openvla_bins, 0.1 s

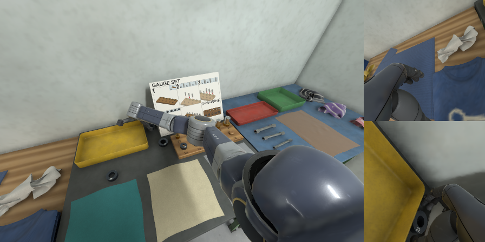R -193 25 838, 29 64 71, -35 -62 70, 58, tips 15 10 124, 24 83 125, 7 83 125, -10 41 65, -22 39 60. L -556 318 211, 0 75 66, 72 46 -52, 96, tips 15 12 123, 21 -106 124, 4 -106 125, -13 -107 122, -28 -104 102. Base. Head -34 41. Camera 602, 0 -75 -66

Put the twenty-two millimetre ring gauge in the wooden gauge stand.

129 129 129 128 128 128 155 128 128 128 128 128 128 128 128 128 128 128 128 128 128 128 128 128 128 128 128 128 255 128 128 128 128 128 128 128 128 128 128 128 128 128 128 128 128 128 128 128 128
